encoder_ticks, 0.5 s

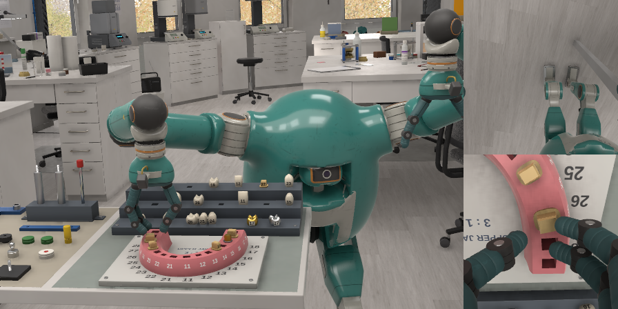R joints 118 83 -67 76 97 -108 118, 568 -407 76, -5 -3 -100, -11 -99 4, 20, tips 0 -20 146, 12 20 147, -12 14 146. L joints 140 70 -67 89 -66 116 -32, 499 199 208, 0 0 -100, 0 -100 0, 126, tips 0 75 145, 12 -74 147, -12 -74 147. Torso joints 313. Base. Camera 1867 -270 510, -97 2 -22, 3 100 -4
3391,2991,1286,2908,3156,823,3388,20,0,-20,146,12,20,147,-12,14,146,3642,2840,1286,3061,1295,3363,1685,126,0,75,145,12,-74,147,-12,-74,147,313,0,0,2048

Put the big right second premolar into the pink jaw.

3394,3019,1353,3177,3292,834,3335,27,0,-23,145,12,22,146,-12,21,146,3638,2841,1285,3064,1294,3360,1685,126,0,75,145,12,-74,147,-12,-74,147,315,0,0,2048
